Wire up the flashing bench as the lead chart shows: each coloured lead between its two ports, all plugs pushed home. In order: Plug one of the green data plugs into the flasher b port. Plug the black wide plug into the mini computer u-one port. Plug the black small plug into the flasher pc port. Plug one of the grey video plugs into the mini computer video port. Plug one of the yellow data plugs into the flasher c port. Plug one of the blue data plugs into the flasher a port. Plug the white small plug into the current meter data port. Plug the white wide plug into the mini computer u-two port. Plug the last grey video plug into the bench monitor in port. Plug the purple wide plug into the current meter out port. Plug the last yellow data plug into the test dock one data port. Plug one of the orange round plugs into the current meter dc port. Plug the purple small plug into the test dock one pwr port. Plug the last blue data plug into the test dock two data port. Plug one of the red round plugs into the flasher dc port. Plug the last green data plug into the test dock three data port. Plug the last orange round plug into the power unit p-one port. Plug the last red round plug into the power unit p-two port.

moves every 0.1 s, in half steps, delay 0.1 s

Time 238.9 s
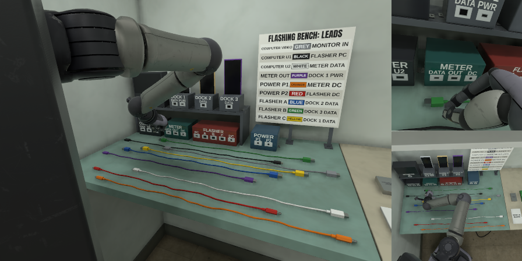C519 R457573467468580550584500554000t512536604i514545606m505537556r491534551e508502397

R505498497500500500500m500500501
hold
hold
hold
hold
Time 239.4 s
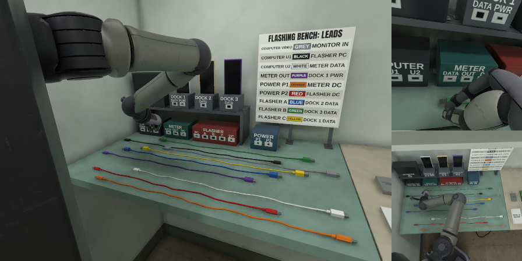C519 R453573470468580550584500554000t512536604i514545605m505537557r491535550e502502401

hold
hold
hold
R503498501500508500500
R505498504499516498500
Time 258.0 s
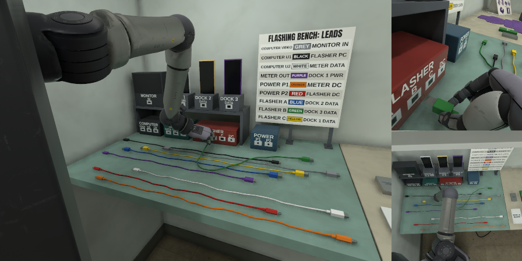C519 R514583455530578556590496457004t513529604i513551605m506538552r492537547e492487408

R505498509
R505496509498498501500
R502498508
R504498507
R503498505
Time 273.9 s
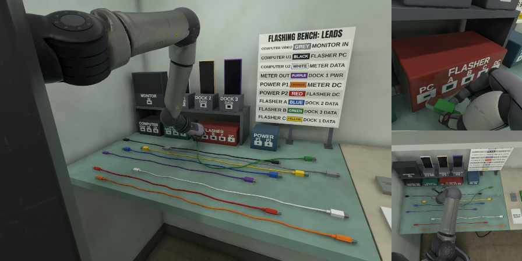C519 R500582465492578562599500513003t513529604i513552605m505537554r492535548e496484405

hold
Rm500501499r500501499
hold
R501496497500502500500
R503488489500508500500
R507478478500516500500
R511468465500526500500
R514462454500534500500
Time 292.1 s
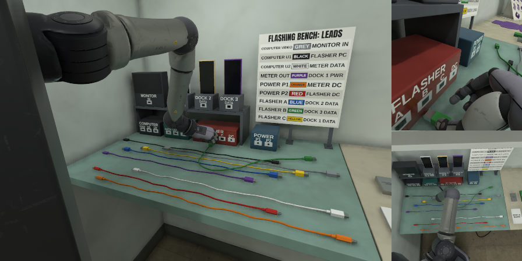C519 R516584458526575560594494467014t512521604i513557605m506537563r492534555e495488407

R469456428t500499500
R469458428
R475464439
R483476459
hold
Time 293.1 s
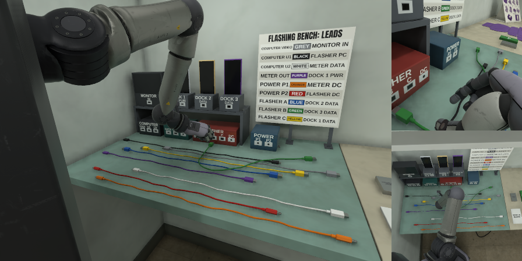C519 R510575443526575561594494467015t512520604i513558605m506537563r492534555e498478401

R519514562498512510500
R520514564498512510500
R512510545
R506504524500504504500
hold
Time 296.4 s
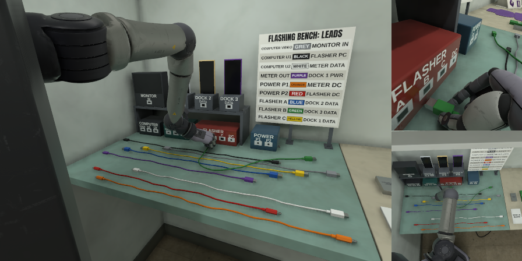C519 R515589459525578558592500461003t513528604i513549605m505537558r492534552e493492408

R499472498t500509497i502491497r500500498
R499470498m500500498r500500498
R499472498m500500498r500500498
R499476498m500500498r500501498
R497482499e512494489
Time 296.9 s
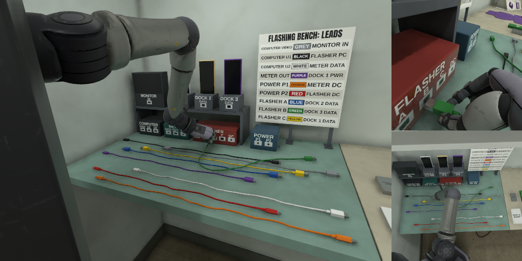C519 R515584459525578558592500461004t513527604i514550606m506537555r492534549e495489406

hold
Rm500501499r500501499
hold
hold
R493478486
R486462469500502500500
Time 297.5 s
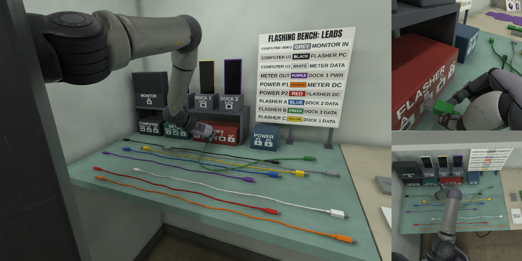C519 R515582459525578558592500461004t513527604i514550606m506538553r492536547e497488405

R474462446500504500500
R470480434500506500500t502511497i501489496r500501499
R481506460500506500500t502513496i501487495
R497522495t503515495i502485494
R507524514t502510497i501490497
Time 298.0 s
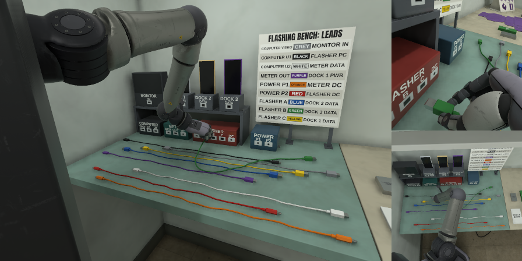C519 R511578450526577558591500458004t513527604i513550605m506538553r492536547e500484401

hold
Ri501491497
Rt501510497
hold
hold
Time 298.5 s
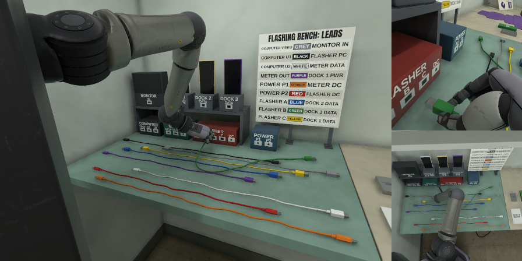C519 R512581452527578557590500457004t514527604i513550606m506538553r492536546e499487402

R503508510502498495500
R507518519503494489500
R510520528504494487500
R512514532
R510504524
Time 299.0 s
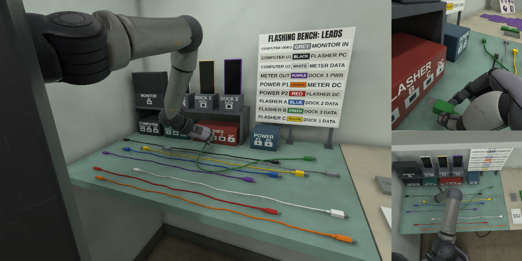C519 R513583454529576559591497459004t514527604i513550606m506538553r492536546e496489405

hold
R502498504
hold
hold
hold
R501498502t500510497
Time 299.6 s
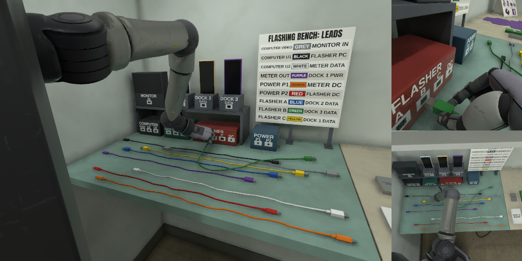C519 R515584458530575559592495460004t514527604i513550606m506538553r492536546e494490407

R503498505501500497500
R504498507
R503498510
R502498508
R502498508
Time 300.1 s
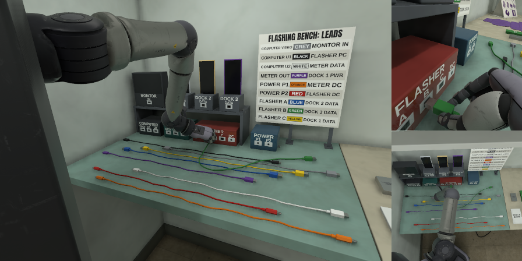C519 R515584459531574560591495460004t513527604i513550606m506538553r492536546e494491407

R501498506
R501498506
Rt501511497i502489496
Rt501513496i502486495
Rt502515495i503484494
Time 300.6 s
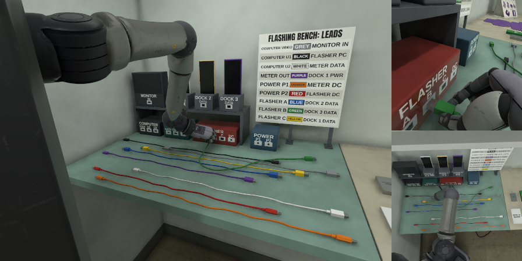C519 R516584460531574560591494460004t512528604i513550606m506538553r492536546e493491408

Rt502517494i503482493
Rt503519493i504481492
R499498503t503521492i504479491
R500498504t505530485i507469483r500500501
R500498509t507538477i509462474
R499498512t507538476i509462473
R498498514t507538476i509461473
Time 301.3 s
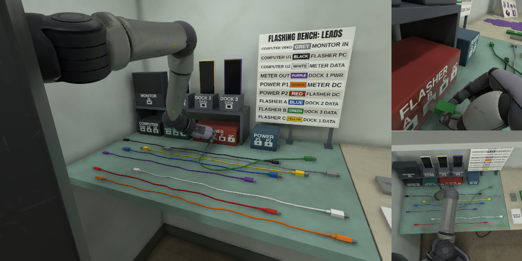C519 R516584460531574559591494460002t512529604i513550605m506538553r492536547e493491408

R499498516i509461472
R499500516i510460472
R500498518
R501498520t508535478i510458471r500500499
R502500521
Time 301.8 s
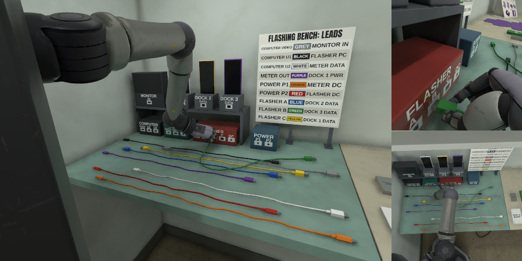C519 R516584462531574559591494459000t511532603i513552606m506538553r492537547e492491408

R501500520
hold
hold
R498500510503500501500
R497500506502504499500
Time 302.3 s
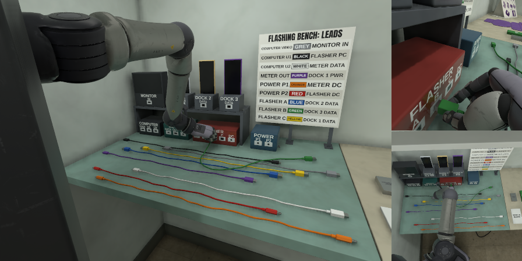C519 R516584462531575559591494459000t510532602i513553606m506538553r492536546e492492409

R494500505500506500500t510533479i511457470
R493500508500506500500
R493500508500504500500
hold
hold
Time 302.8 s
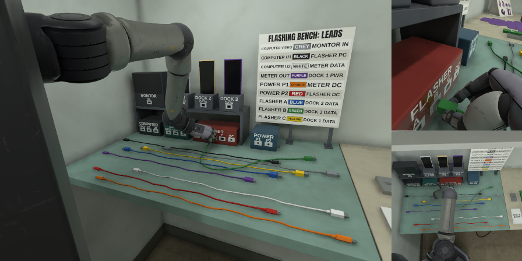C519 R516584462533575558590495456000t511532602i513553606m506538553r492536546e491492409

hold
R498500510
R498500513
R499500516
R500500518
R501500520
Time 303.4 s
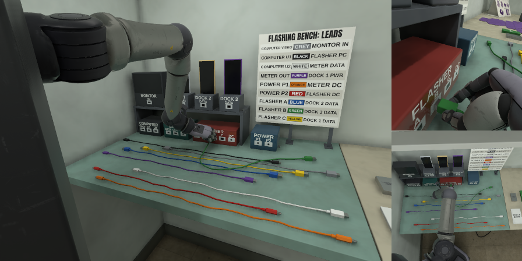C519 R516584462534575558589494455000t511533602i513553606m506538553r492536546e490492410

R499500521t510532480
R500500522
R499500521
hold
hold
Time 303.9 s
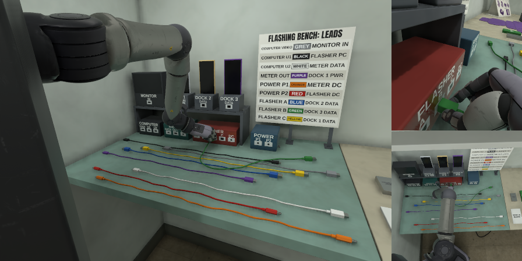C519 R516584463534575557589494455000t512533602i513553606m506538553r492536546e490493410

hold
R498500510t508528485i509461476
R496500505t508525487i509463479
R495498498t508522489i508465481
R494498492t507521490i507467483
Rt506521491i507468484
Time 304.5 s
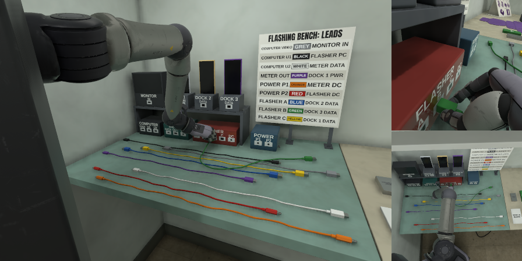C519 R516584463533575558589494455001t513532603i513553606m506538553r492536546e490492410

R493498495t505521491i506470485
hold
Ri506472486
hold
Rt503521491
Rt502511496i503485495
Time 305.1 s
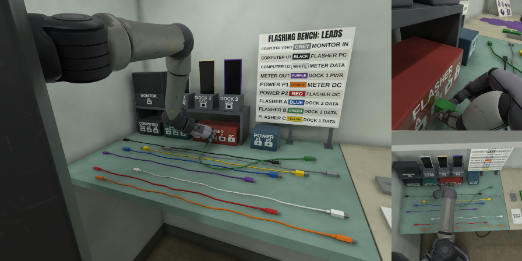C519 R516584462533574558589494456002t515530604i513551606m506538553r492536546e491492409

Rt500501500i501500500
Rt500499500i500501500
Rt500497500i499502500
Rt500496500i499502499
Rt499494500i499504499m500500502r500499502
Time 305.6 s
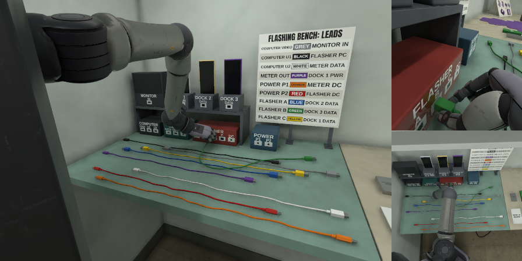C519 R515584462533574558589495456005t515529604i513555606m506538553r492536546e491492409

Rt499495500m500500503r500499504
Rt499496500m500498506r500499504
Rt499498500i500499500r500499505
Ri500499500m500500503r500499504
Rm500500502r500499504
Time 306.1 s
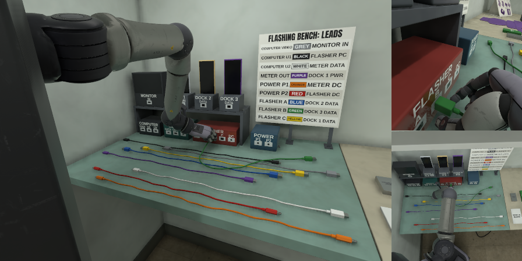C519 R515584462533574558590495456013t514522604i512559605m506536558r492535551e491492409

Rm500500502r500499503
Rm500499503
Rm500500502
hold
Rm500501501
R498494496
R492476489
R481456481500496500500
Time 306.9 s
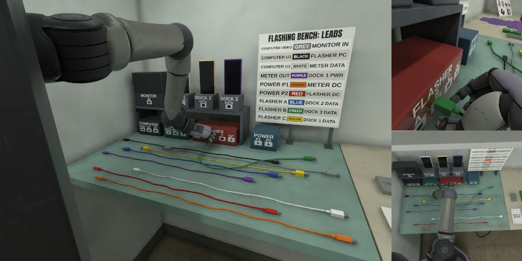C519 R515584462533574558590495456013t513522604i512558605m506536562r492534555e491492409

R456444480500484500500
R433446488501472502500
R413462502501460502500
R406476515498454501500t499498500i500501500
R405488525498450501500e484486508
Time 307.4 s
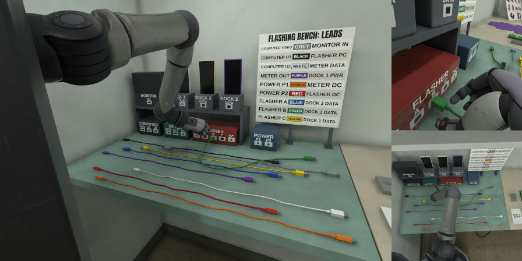C519 R506575460525575562594496467013t513522604i512558605m506536562r492534555e495484405

R405494529498450501500
R405496529499450503500
R405498529499448503500
R405498529499448503500
R405498529498448501500
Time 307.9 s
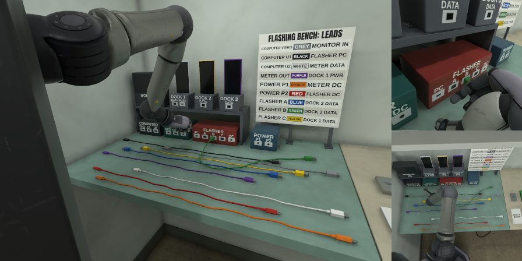C519 R486574466502575566600496501015t513520604i512559605m506537562r492534555e491482408

R405498529498450501500
R405498529498450501500
R406498531498448501500
R406498531498448501500
R406498531498448501500
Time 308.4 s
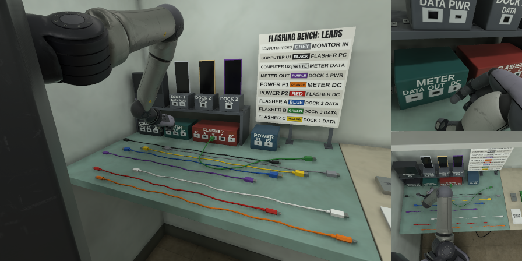C519 R467574472479576561593497536015t513520604i512559605m506537562r492534555e484480411

R404498532498450501500
R404498532496450502500
R404496532496450502500
R404496532498448501500
R406498531498448501500
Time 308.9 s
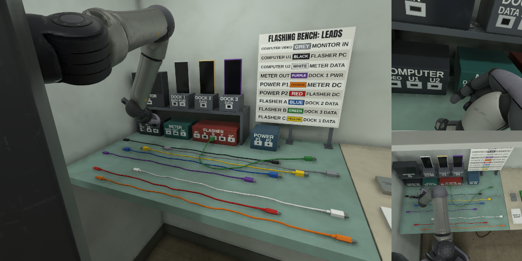C519 R447574478459577549575499566015t513520604i512559605m506537562r492534555e478480414

R406500531498450501500
R414504529497454499500
R427514525499462498500
R446522517500472500500
R468520508500482500500
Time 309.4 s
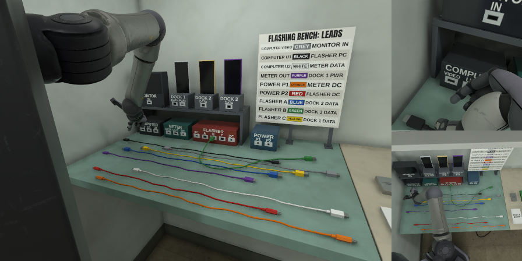C519 R428575484445578531550500587015t513520604i512559605m506537562r492534555e471482417

R486512503
hold
hold
hold
R488512504500502500500
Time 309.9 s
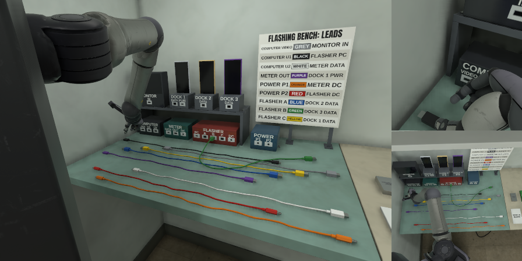C519 R424578485443578527542500591015t513520604i512559605m506537562r492534555e470486418

R480528508500504500500i500499500
R472546512
R475554513500504500500
R484550508
R492542502
